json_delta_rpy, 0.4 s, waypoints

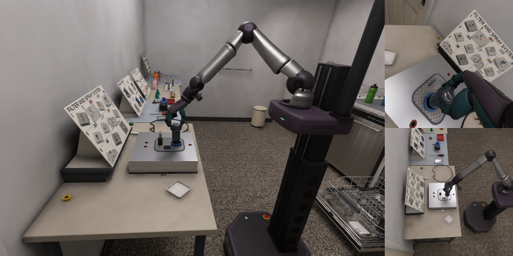R 624 -78 183, -3 -3 -100, 97 26 -4, 33, tips 16 22 124, 24 69 125, 6 70 125, -10 43 56, -22 42 51. Base. Camera 653 884 589, -11 -91 -40, -99 9 6

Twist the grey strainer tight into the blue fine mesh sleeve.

{"arm": {"position": {"x": -3.9, "y": -0.2, "z": -31.8}, "rotation": {"roll": 0.0, "pitch": 0.1, "yaw": 0.0}, "grip": 0.19, "thumb": {"thumb_x": 0.7, "thumb_y": 19.5, "thumb_z": -5.0}, "index": {"index_x": -1.5, "index_y": -10.9, "index_z": -2.9}, "middle": {"middle_x": -0.3, "middle_y": -9.2, "middle_z": -2.9}, "ring": {"ring_x": -0.2, "ring_y": -0.6, "ring_z": 0.5}, "little": {"little_x": 0.8, "little_y": -0.8, "little_z": 0.8}}, "base": {"forward": 0.6, "left": 0.1, "turn_left": 0.0}}
